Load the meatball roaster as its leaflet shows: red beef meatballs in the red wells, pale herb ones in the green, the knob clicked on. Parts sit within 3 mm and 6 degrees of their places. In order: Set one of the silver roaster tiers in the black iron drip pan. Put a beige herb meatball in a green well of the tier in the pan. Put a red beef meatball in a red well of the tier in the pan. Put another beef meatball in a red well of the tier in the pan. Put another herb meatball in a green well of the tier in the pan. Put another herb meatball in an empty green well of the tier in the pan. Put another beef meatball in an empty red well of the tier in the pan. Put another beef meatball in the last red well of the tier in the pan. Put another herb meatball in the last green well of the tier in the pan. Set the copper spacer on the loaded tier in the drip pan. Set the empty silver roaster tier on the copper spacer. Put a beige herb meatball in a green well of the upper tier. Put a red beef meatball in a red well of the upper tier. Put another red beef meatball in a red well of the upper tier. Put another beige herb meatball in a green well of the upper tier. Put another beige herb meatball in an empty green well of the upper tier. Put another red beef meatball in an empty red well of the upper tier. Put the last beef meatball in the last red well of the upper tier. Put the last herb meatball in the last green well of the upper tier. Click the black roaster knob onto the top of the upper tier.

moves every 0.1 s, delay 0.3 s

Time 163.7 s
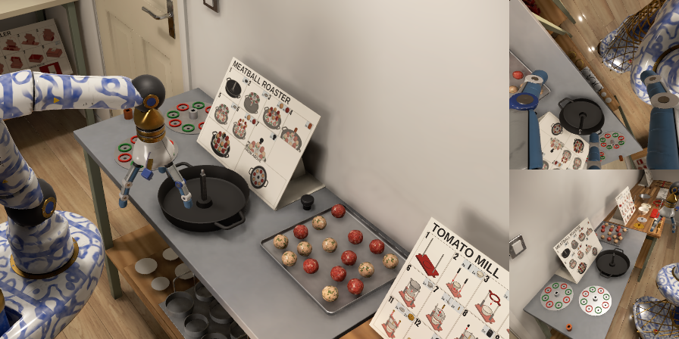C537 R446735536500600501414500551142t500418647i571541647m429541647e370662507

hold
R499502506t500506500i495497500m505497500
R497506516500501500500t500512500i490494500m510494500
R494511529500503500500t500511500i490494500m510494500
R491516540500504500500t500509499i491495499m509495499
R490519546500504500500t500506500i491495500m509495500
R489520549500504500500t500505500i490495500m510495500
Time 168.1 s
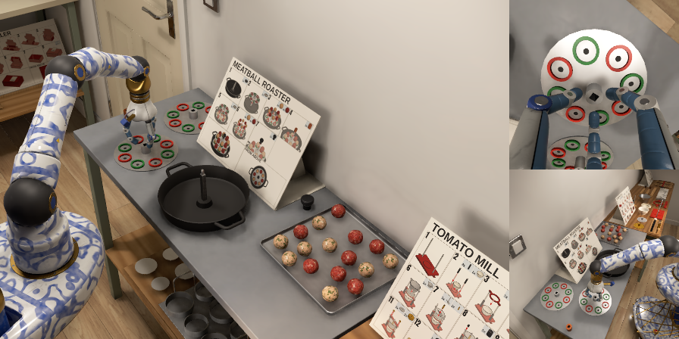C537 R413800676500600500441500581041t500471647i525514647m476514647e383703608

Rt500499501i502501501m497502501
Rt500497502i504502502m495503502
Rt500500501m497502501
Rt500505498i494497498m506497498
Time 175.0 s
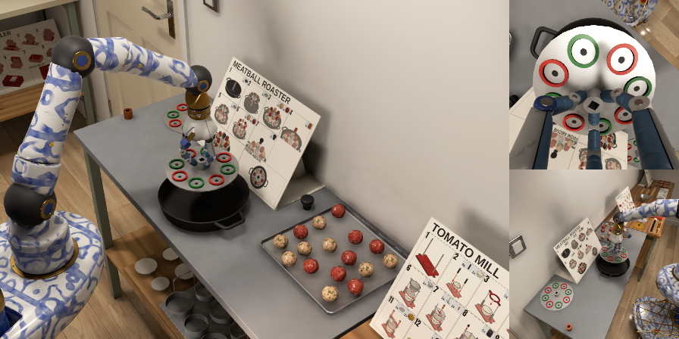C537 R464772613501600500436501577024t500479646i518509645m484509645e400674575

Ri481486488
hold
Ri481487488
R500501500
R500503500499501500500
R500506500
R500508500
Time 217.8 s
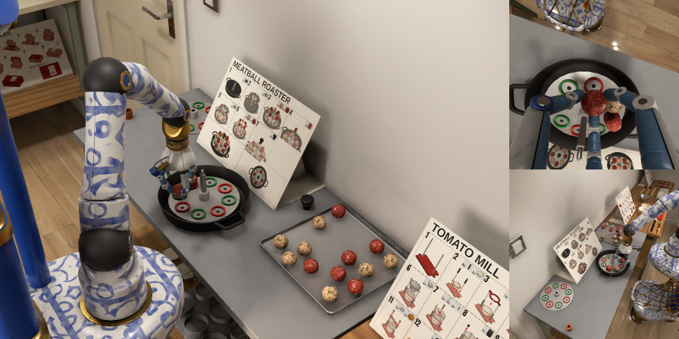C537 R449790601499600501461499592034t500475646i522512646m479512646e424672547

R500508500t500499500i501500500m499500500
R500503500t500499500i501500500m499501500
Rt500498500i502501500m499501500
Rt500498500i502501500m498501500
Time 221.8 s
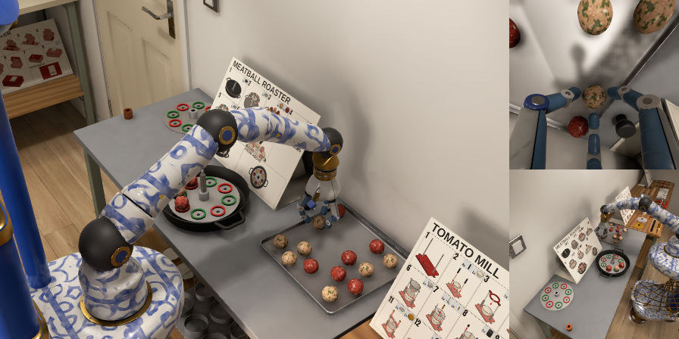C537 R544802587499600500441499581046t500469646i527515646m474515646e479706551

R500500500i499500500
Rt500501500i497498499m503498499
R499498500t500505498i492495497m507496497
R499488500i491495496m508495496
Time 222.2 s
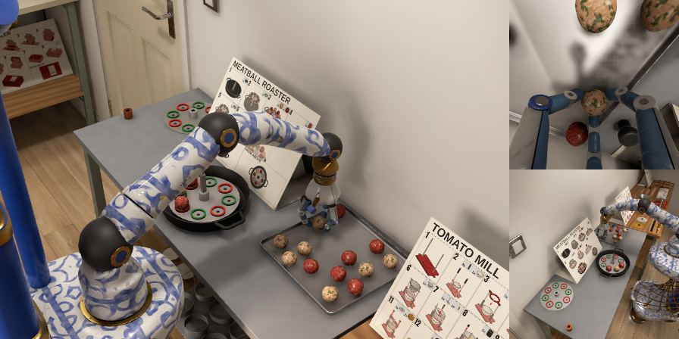C537 R544805587499600501441499581036t500474646i523513647m478513647e480708552

R495477500500501500500i492495497
R480470502500503500500t500505498m507496497
R463471505500505500500
R450479508499507500500t500506498
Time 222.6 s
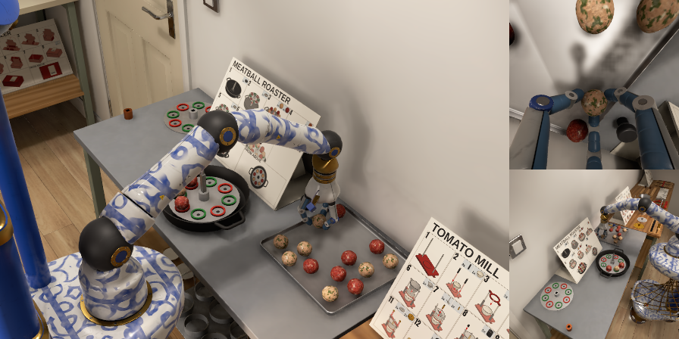C537 R544802587499600501441499581034t500474646i522513646m479512646e479706551

R445488511499508501500t500507498i491495497m509496497e461470506
R444494516499508501500t500508497i490494496m510495496e462477508
R445495521499508501500e465483508
R448496526499509501500e467489509
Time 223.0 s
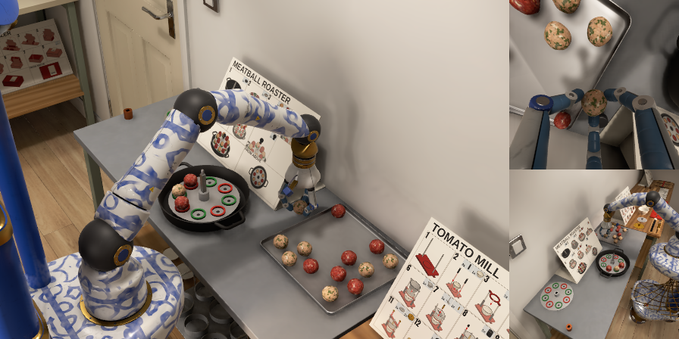C537 R528792589500600501448499586034t500474646i522512646m479512646e468693551

R450496530500510501500
R452496533500511501500i489494495
R453496535499510500500
R455496537499510500500
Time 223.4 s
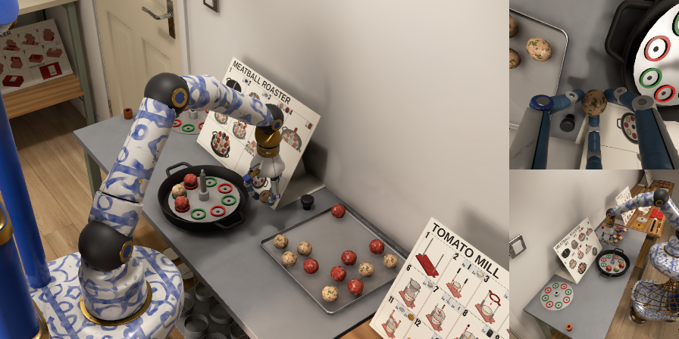C537 R505790598500600501460499592033t500475646i522512646m480512646e453685554

R456496537500509501500
R460496535500508501500e477508513
R463497532500508500500
R469498528500507500500
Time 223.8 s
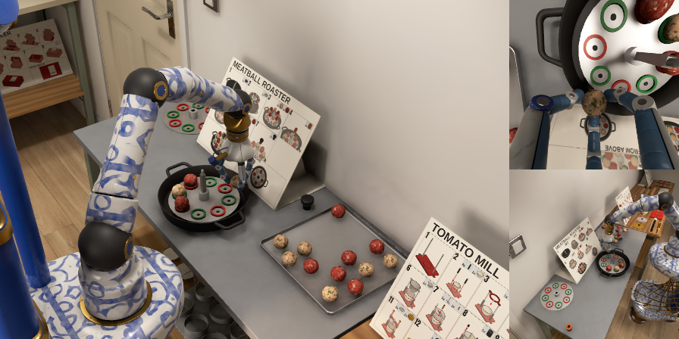C537 R486788613500600500474500597033t500475646i521512646m479512646e441684559

R475498522500505500500
R482498516501504500500t500506498i492495497m508496497
R487498511t500504498i494496497m506497497
R494500505
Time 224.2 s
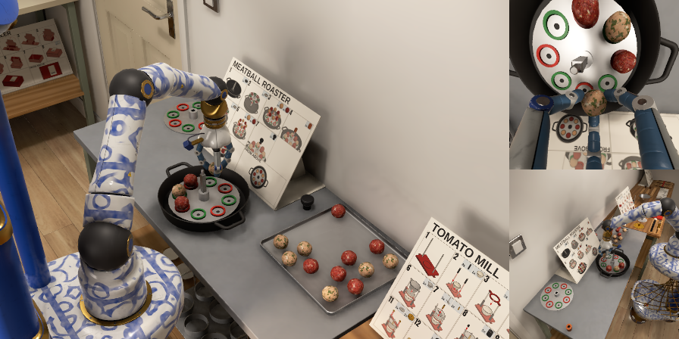C537 R471787626499600500485500599033t500475646i521512646m479512646e432688564

R499503502500500501500t500505498
R500503500m506497498
R500502500
R500501500
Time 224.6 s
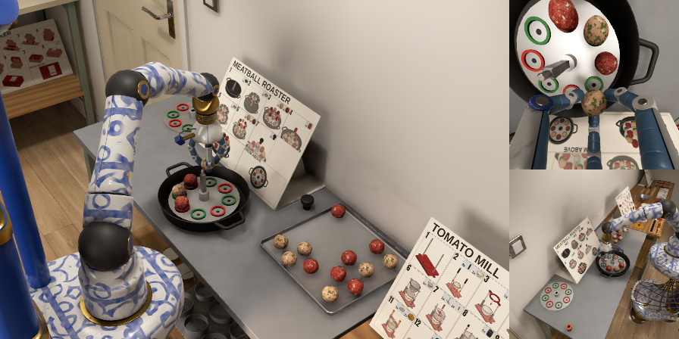C537 R466787630499600501487499599034t500474646i522512646m479512645e430689565

R501501500
hold
R500500499
hold
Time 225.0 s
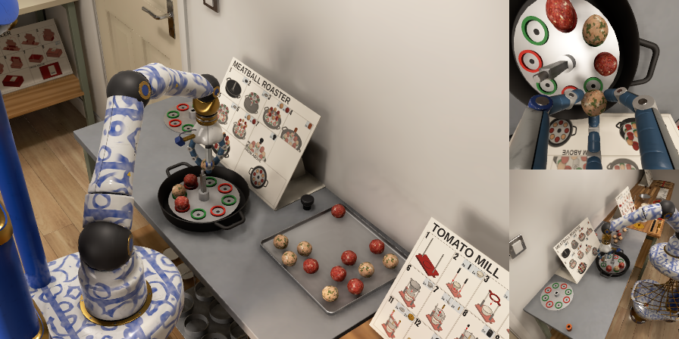C537 R466788630499600501488499599034t500474646i522512646m479512646e430690566

hold
hold
R501511500
R501522501
R501526501
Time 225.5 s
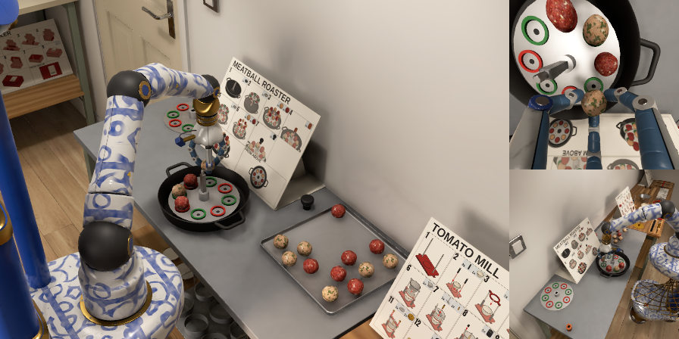C537 R466788630499600501488499599034t500474646i522512646m479512646e430690566

R500523501t500504499i495497499m505497499
R500516500t500501500i498499500m502499500
R500509500t500499500i501500500m499500500
Rt500499500i501500500m499501500
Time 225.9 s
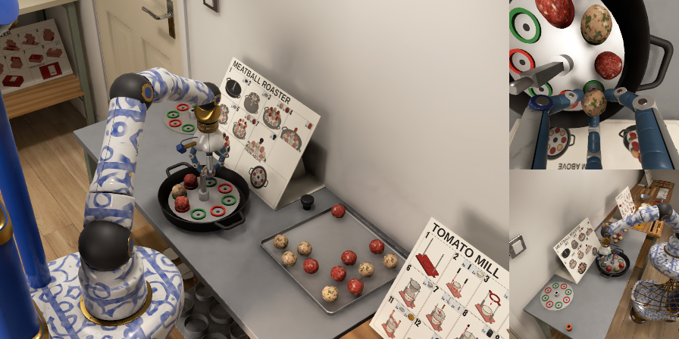C537 R466794630499600500488499599034t500474646i522512646m479512646e431693568

Rt500498499i502501499m498501499
Rt500498500
Rm498501500
R500498500i502501500m497502500
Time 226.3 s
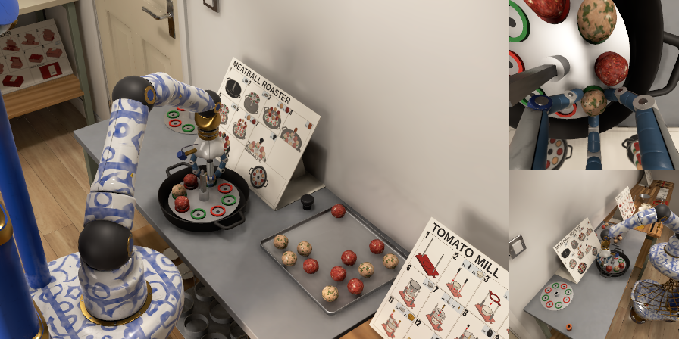C537 R466800630499600501487499599037t500473646i523513646m478512646e432695570

R500489500t500499501i502502501m497502501
R502478498e495490494
R511469490t500499500
R521468481t500499500i501501500
R533477472500499500500
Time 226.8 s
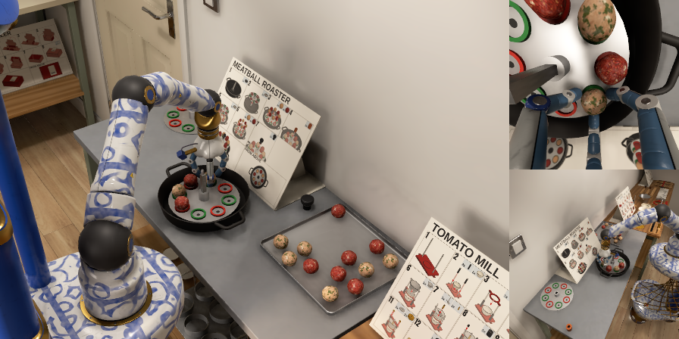C537 R466800630499600501488499599041t500471646i525514645m475514646e432694569

R539489467500497500500i501500500
R542497464499496500500
R542501464499496500500m499501500
R542503464500496500500e520497490
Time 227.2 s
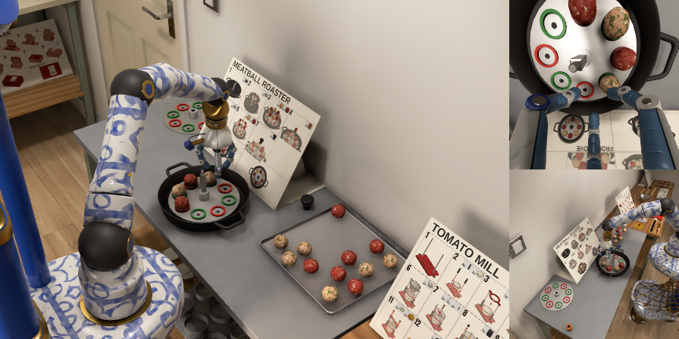C537 R475787623499600501487499599045t500470646i526516646m474515646e434687563

R542504464500497500500
R542504464500497500500
R542504464500497500500
R542504464500497499500
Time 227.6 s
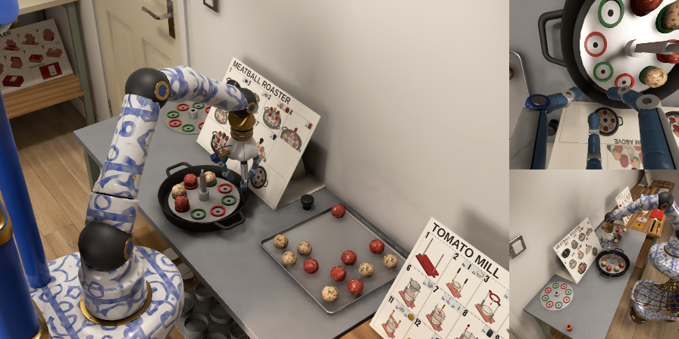C537 R490786610499600501482499598045t500469647i527515646m473515646e443684558

R542504464500497499500
R542504464500497500500
R542504464500497500500e526509491
R542505464500497500500
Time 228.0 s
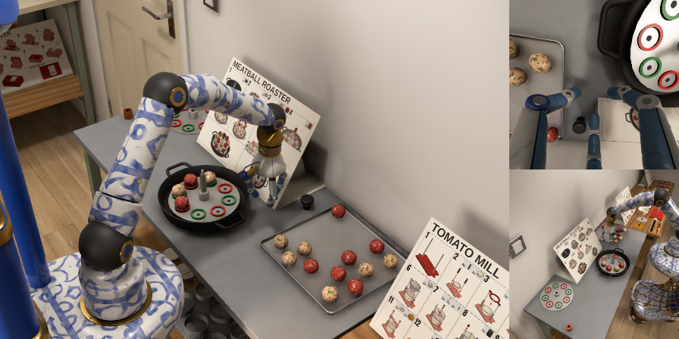C537 R511788593499600501477499597046t500469647i527515646m473516646e454684553

R542504465500497499500
R543504464500497499500
R542504464500497499500
R542504464500497500500
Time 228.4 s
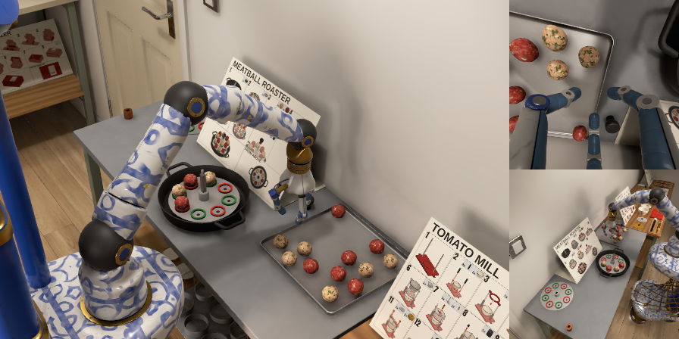C537 R529790578498600501472499596046t500469647i527515646m473516646e465688549

R542504464500497499500
R543504463500497499500
R541504464e528525483
R537504468500498499500e525525484
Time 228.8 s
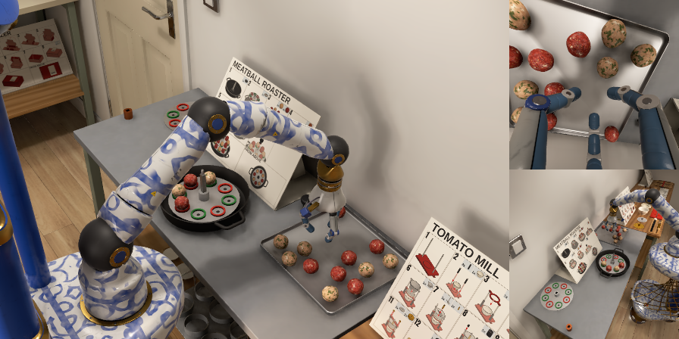C537 R545792565499600500468499595046t500469647i527515646m473516646e478694542

R531503473501498499500e521522484
R522502481501498499500
R512501489
R505501496
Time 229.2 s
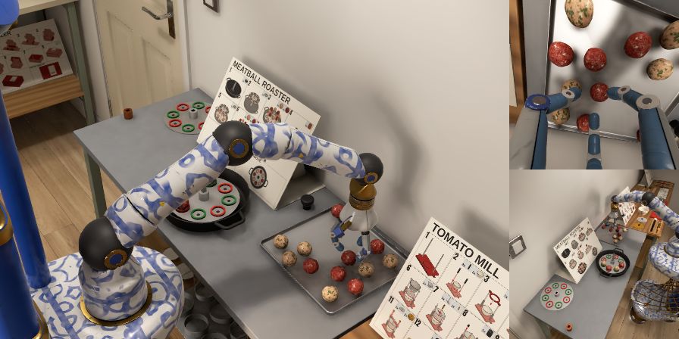C537 R564794549499600500464499593046t500469647i527515646m473516646e490704535

R502500499
R501500500
hold
hold
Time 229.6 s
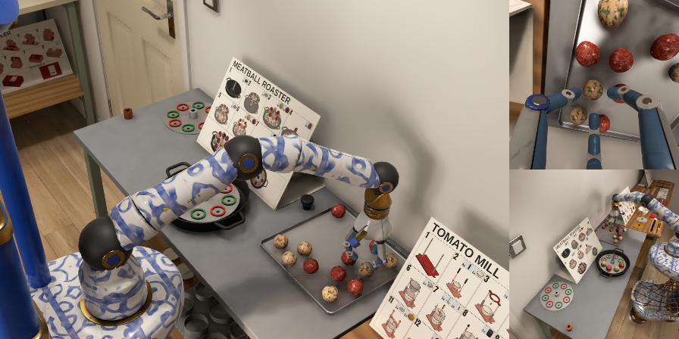C537 R571795544499600501462499593046t500469647i527515646m473516646e494709531

R500508500
R500516499
R500520499
R499519500t500503500i498499500m502499500
R500515500t500505500i496498500m504498500
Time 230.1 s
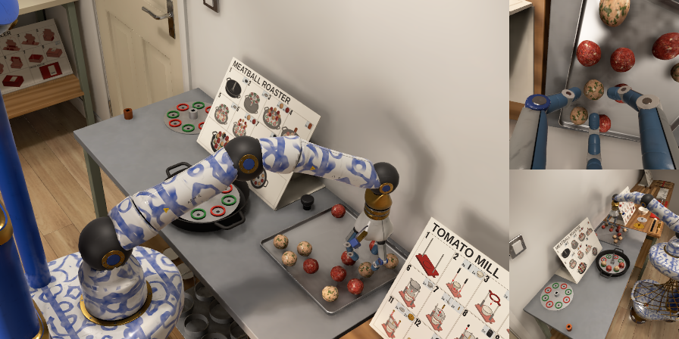C537 R571796544499600501462499593046t500469647i527515646m473516646e494710531

R500510500t500505500
R500504500t500505500i496498500m504498500
Rt500504500i496498500m504497500
Rt500501500i500499500m500499500
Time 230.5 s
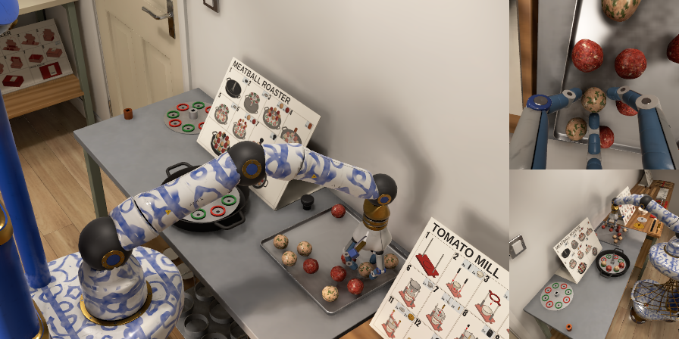C537 R571804543499600501462499593042t500472647i525514646m474515646e496713531

Rt500504498i495497498m505497498
R500498500t500507497i492495496m509495496
R499489500
R495479502t500507498i492494497
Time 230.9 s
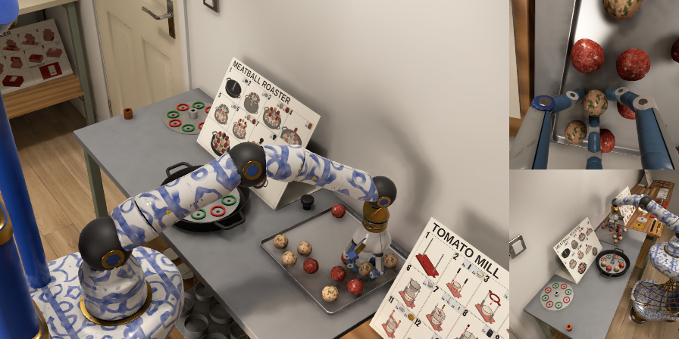C537 R571805543499600501462499593036t500475647i523514647m477513647e496714531

R481474509
R467474516
R456479521499498501500t500507497i491495497m508495497
R452486523499496501500t500508497i490494496m510495496
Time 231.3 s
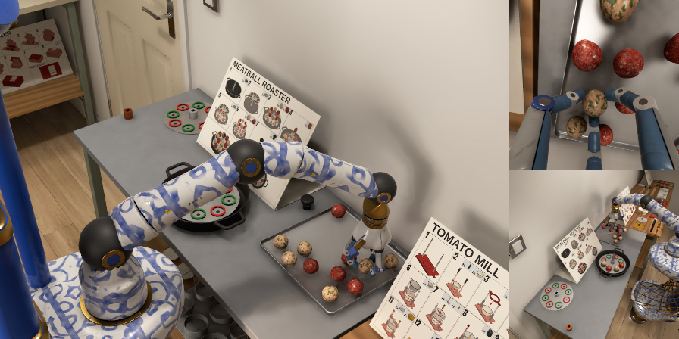C537 R571802543499600501463499593034t500476646i522513646m478513646e495710531

R450492524500495501500t500509496i489493495m511494495e465468514
R449495524500495501500t500510496m512494495
R449497524499496501500
R450497524499497501500
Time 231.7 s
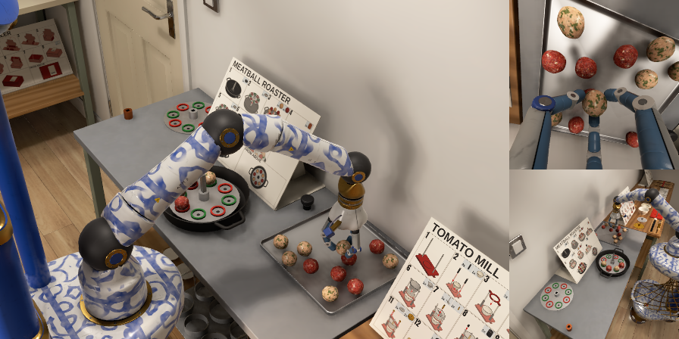C537 R554792551500600501460499592033t500476646i522513646m478513646e482694536

R450497524500497501500i488493495
R449497524500497501500
R449497524500497501500
R450497524499497501500e469487505
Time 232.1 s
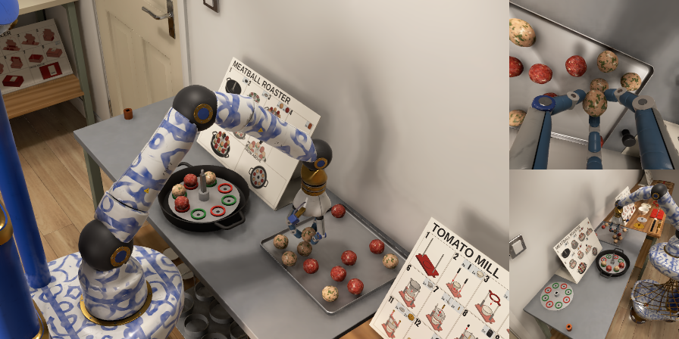C537 R533790561500600501455499589033t500477646i522513646m479513646e468683540

R450497524499497501500t500507497i490493496m509494496e470489505
R450498524500497501500t500508497i489493495m510493496e472489503
R451497523500497500500i490494496m509494496
R451497523500497500500t500507498i492494497m508496497
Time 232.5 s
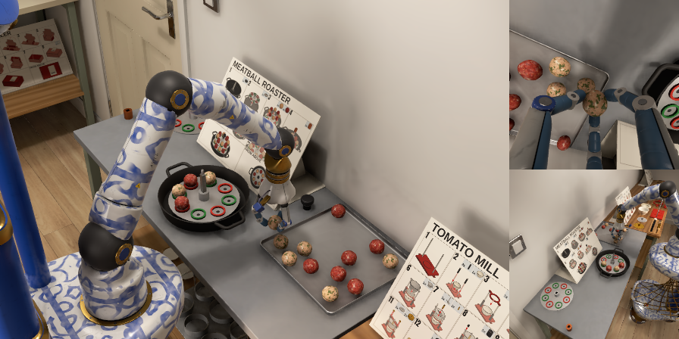C537 R511789571500600501452499587033t500477646i522513646m479513646e455675541

R450497524500497501500t500506498i493495497
R451497523500497501500
R455497521500497501500i492495497m507496498
R460498519500497500500
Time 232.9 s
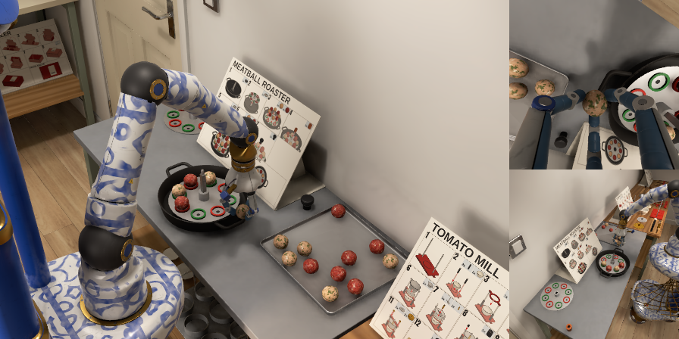C537 R493788579500600501448500586033t500477646i522513646m479512646e443671542

R466498516
R472498513500498501500
R480499510
R487500507
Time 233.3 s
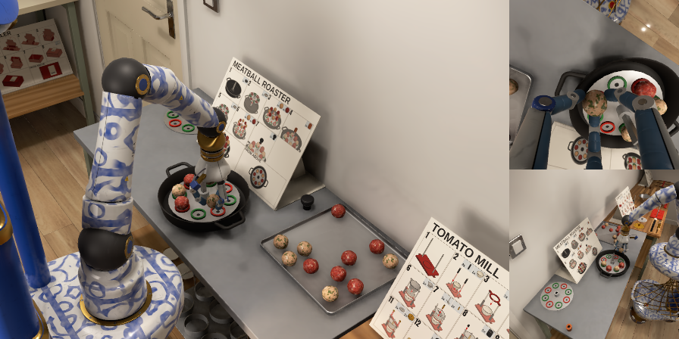C537 R471787589500600501444499583033t500476646i522513646m479513646e434669541

R493501503
R498502501e496502503
R500503500
R500502500
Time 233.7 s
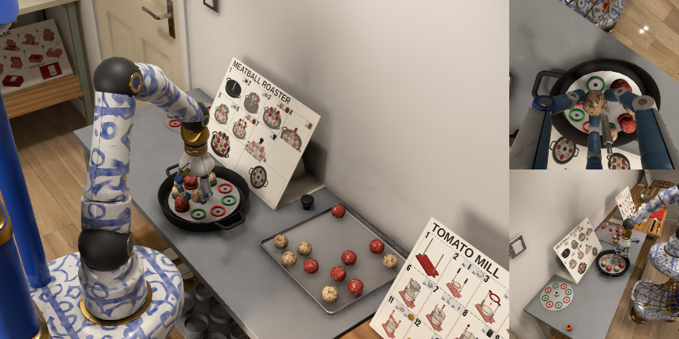C537 R462787594499600501443499582033t500476646i522513646m479513646e430669542

R500501500
R500501500
hold
hold
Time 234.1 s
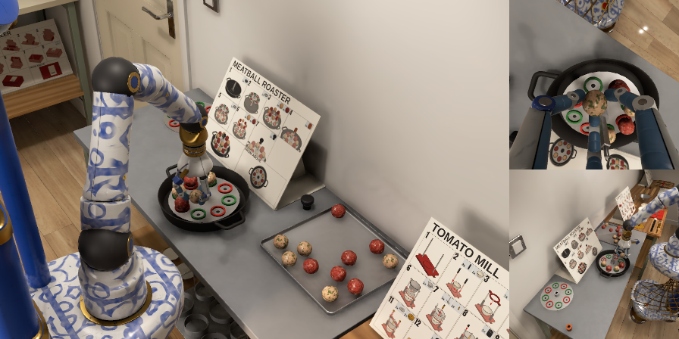C537 R460788594499600501443499582033t500476646i522513646m479513646e429670543

hold
R501510499
R502521499
R502525500
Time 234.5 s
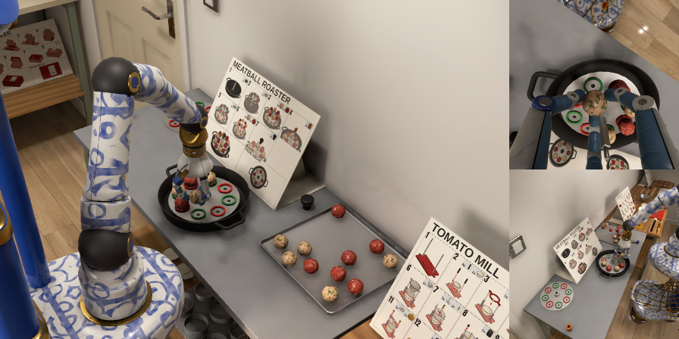C537 R460788594499600501443499582033t500476646i522513646m479513646e430670543

R501522500t500505498i494496497m506496497
R500514500t500502499i498498499m502499499
R500507500t500499500i501500500m499500500
Rt500499500i501501500m499501500
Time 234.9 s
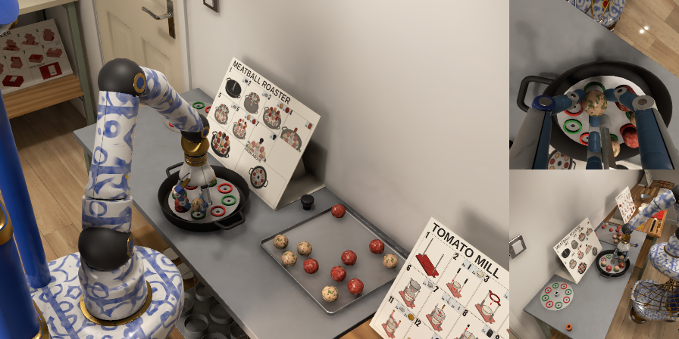C537 R461795594499600500443499582033t500476646i522513646m479513646e431673547

R500501500t500498500i501501500m498501500
R500500500t500498500i502501500m498501500
Rt500495500i504502500m496502500
hold
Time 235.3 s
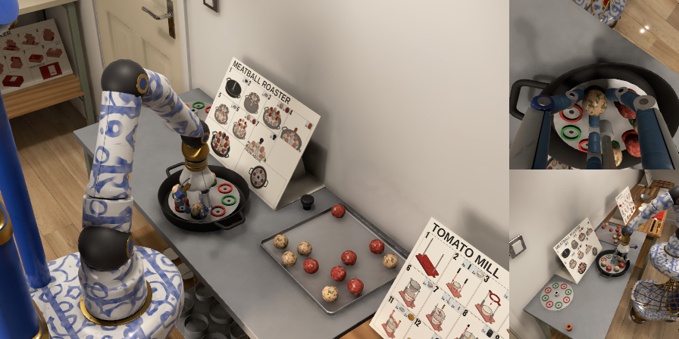C537 R461799594499600500443499582036t500475647i523514646m477513647e432674550

Ri502501500
R500498500
R500488500
R503477498
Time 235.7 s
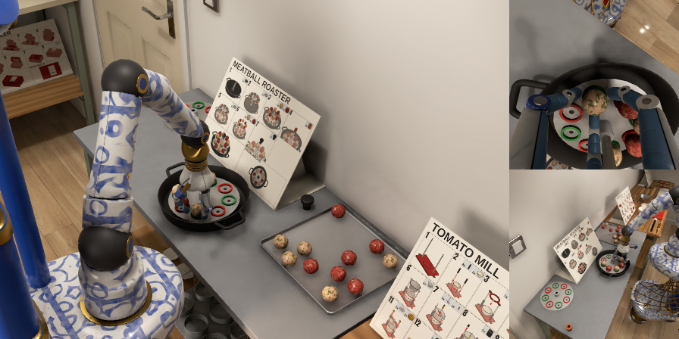C537 R461799594499600501443499582044t500470647i526515646m474515647e432674550

R515472493
R530476487
R544486482
R551497479
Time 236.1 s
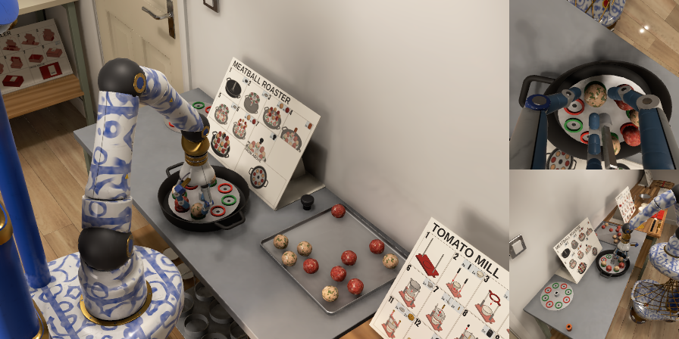C537 R461795594499600501443499582046t500469647i527516646m473516647e432672547

R554503478
R554504477e525508503
R554503477e525510503
R554504478
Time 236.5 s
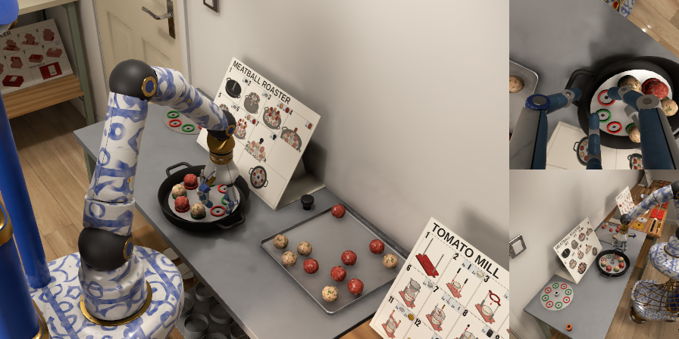C537 R481789586499600501443499582046t500469647i527516646m473516647e438670542

R554504477
R554504477
R554504477
R554504478501501499500
